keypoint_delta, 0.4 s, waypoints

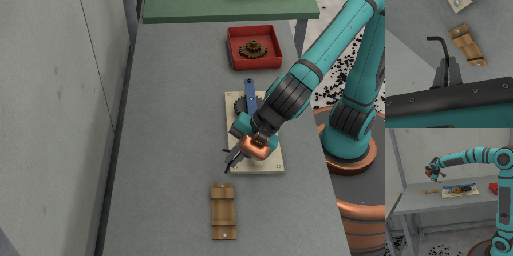R 68 850 676, -54 83 -13, 80 46 -40, 5. Camera 971, -3 73 68, 100 4 0

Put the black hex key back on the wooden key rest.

R490533411509507518502505538
